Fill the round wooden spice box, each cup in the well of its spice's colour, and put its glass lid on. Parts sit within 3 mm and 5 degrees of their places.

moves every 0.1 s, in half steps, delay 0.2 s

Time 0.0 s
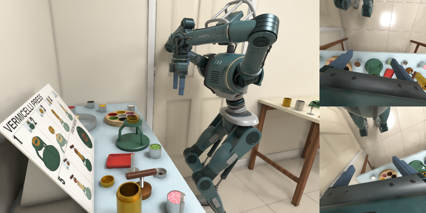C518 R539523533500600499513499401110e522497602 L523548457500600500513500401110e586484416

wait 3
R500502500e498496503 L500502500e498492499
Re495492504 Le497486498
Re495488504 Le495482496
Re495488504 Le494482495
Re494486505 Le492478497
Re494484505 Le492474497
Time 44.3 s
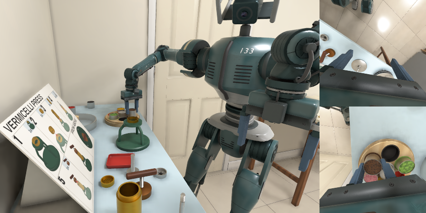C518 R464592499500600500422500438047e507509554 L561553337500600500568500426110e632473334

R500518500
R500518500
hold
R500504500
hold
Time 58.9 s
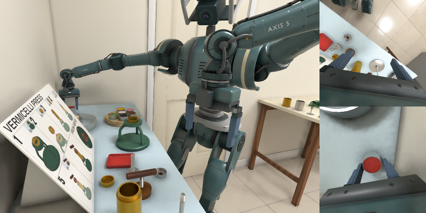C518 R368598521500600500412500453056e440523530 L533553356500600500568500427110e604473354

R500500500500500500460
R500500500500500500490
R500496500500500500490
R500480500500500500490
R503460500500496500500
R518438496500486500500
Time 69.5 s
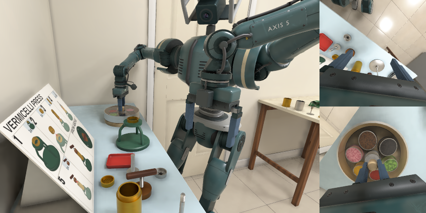C518 R449589502500600500480500402027e471509570 L533553356500600500568500427110e604472354

hold
R500502500500500500515
hold
hold
hold
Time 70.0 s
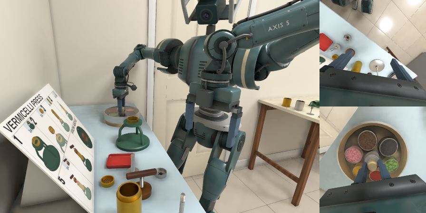C518 R449589502500600500480500402042e471509570 L533553356500600500568500427110e604472354

R502484501
R502454501
R493428499
R478412498
R460416499
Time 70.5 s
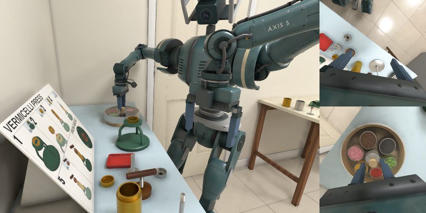C518 R449581502500600500480500402042e473509571 L533553356500600500568500427110e604472354

R441430497e480514490
R446454498e477514484
R471480498e486506492
R493496499e495498496
hold
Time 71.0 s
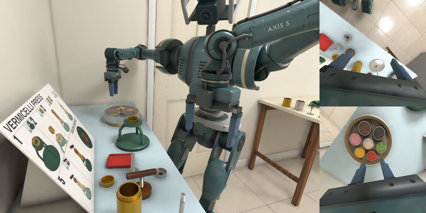C518 R438565501500600500480500402042e471511570 L533553356500600500568500427110e604472354

hold
hold
hold
hold
hold
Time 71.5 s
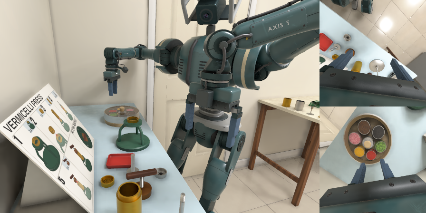C518 R438565501500600500480500402042e471510570 L533553356500600500568500427110e604472354

hold
hold
hold
hold
hold
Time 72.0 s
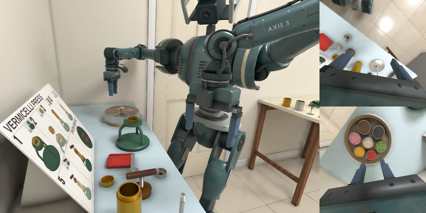C518 R438565501500600500480500402042e471510570 L533553356500600500568500427110e604472354

done
